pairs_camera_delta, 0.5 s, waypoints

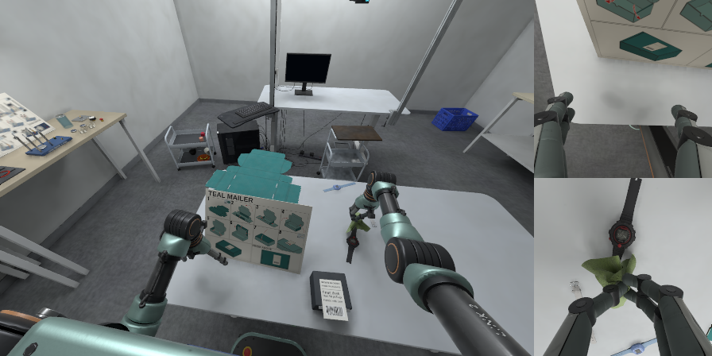R 408 179 801, 0 72 70, -99 -11 11, 0, tips 0 -2 145, 12 7 145, -12 7 148. L -224 292 643, 0 72 70, 99 11 -11, 126, tips 0 75 145, 12 -74 147, -12 -74 147. Base. Head 9 44. Camera 792, 0 -72 -70

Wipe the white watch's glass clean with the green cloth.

R: position x=+0 y=+0 z=+0 thumb thumb_x=+0 thumb_y=+33 thumb_z=-25 index index_x=+0 index_y=-23 index_z=-12 middle middle_x=+0 middle_y=-29 middle_z=-18 | L: position x=+0 y=+0 z=+0 | base forward=+0 left=+0 turn_left=+0.0
